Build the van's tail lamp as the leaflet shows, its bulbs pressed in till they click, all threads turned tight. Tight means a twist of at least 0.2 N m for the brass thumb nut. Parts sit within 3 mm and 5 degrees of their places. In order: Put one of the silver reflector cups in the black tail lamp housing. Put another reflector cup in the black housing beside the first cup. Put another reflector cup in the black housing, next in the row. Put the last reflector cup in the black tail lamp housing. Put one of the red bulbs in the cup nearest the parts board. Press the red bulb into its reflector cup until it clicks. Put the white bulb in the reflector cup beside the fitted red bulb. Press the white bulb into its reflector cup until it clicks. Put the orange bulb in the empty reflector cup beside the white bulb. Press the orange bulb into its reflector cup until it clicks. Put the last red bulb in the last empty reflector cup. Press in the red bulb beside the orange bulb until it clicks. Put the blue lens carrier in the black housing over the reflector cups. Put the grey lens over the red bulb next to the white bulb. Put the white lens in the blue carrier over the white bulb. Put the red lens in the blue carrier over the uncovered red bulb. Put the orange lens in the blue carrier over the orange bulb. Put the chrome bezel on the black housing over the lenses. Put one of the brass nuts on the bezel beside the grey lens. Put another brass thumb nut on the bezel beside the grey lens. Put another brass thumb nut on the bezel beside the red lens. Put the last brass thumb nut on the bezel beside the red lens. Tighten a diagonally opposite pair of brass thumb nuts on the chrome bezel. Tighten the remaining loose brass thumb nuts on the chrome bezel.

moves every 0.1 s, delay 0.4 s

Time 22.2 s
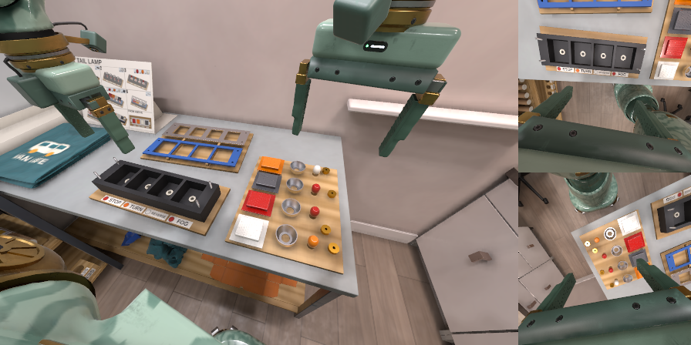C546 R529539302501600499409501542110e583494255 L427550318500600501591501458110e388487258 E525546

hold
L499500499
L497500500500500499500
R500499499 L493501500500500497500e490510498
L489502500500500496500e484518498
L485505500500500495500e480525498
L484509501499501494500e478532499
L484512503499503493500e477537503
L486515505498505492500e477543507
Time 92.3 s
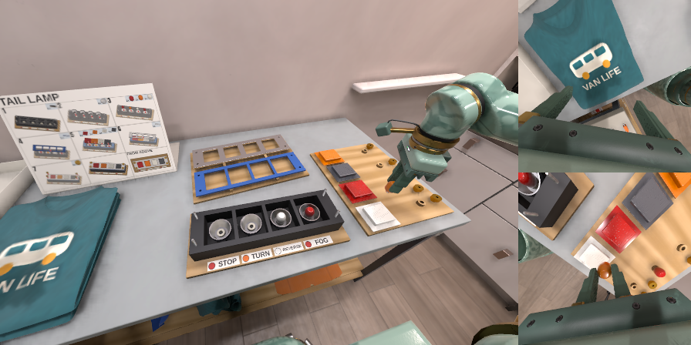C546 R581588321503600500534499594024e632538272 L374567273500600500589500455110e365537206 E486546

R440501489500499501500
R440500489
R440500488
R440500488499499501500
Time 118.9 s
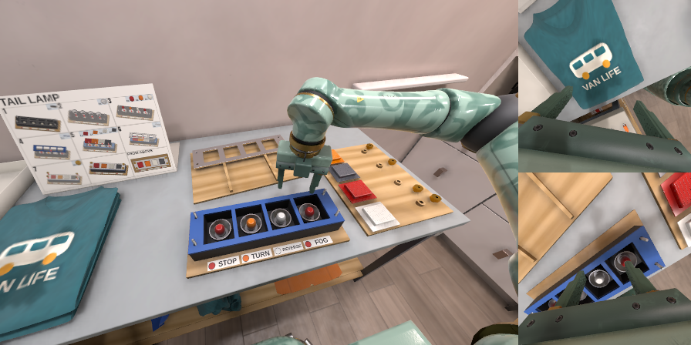C546 R530590325501600499595499469070e602537307 L374567273500600500589500455110e365537206 E486546

R547501535501531499500
R544503533501530499500
R539507529501529499500
R534511525501526499500
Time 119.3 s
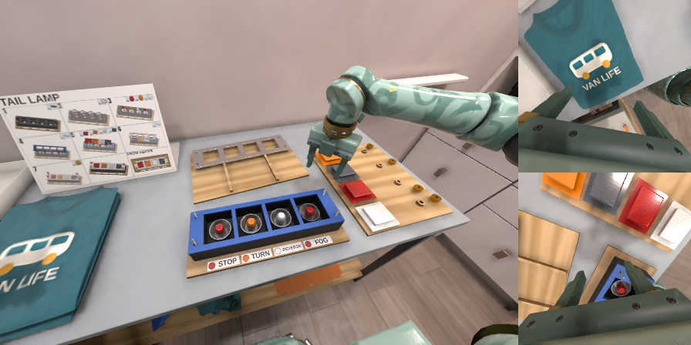C546 R551590341500600499571499430070e611538300 L374567273500600500589500455110e365537206 E486546

R526519519500516500500
R519524514
R509520507
R502513502
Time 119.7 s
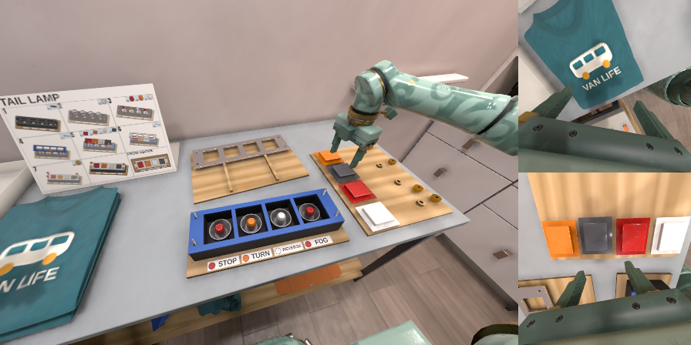C546 R569592355500600499534499406070e614540298 L374567273500600500589500455110e365537206 E486546

R500507500
R500503500
hold
hold
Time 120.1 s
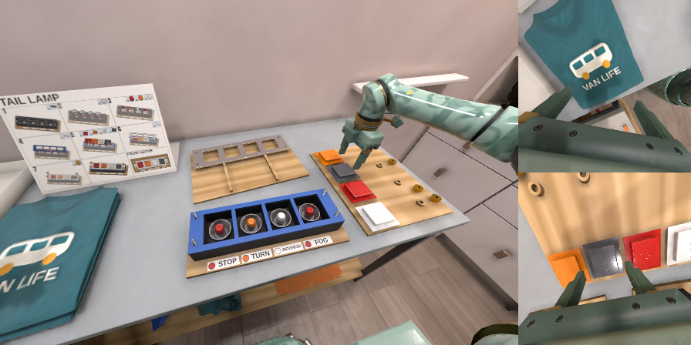C546 R575601360500600498525498403070e613544298 L374567273500600500589500455110e365537206 E486546

hold
R500509499501500500500
R500519499
R500520499
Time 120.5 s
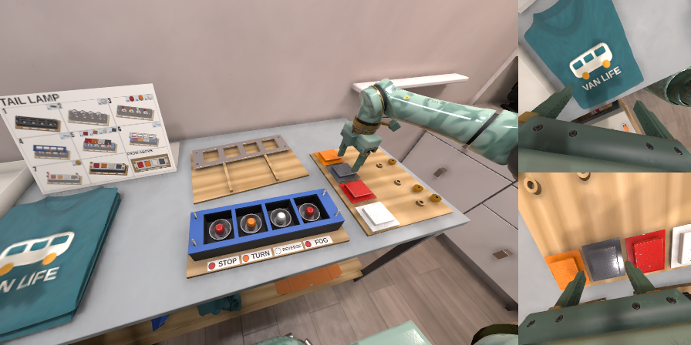C546 R575602360500600499525499403070e613544298 L374567273500600500589500455110e365537206 E486546

R499516499
R500511499
R500506500500500499479
R500503500
